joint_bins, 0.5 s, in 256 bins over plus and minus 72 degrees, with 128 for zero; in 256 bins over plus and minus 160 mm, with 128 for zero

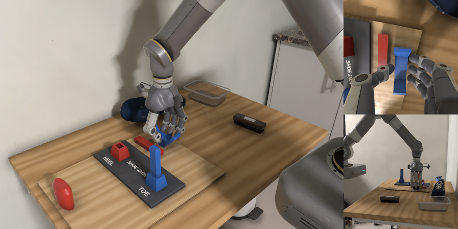R joints -20 34 -7 104 -8 50 75, 584 137 47, 0 0 -100, 21 -98 0, 35, tips 0 -28 174, 30 29 177, 0 30 177, -30 30 177. Torso joints 680. Base. Camera -94 613 588, 70 -52 -49, -60 -80 -1

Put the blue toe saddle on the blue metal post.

128 129 128 128 128 128 128 53 128 119 131 128 128 129 128 128 129 128 127 129 128 128 128 128
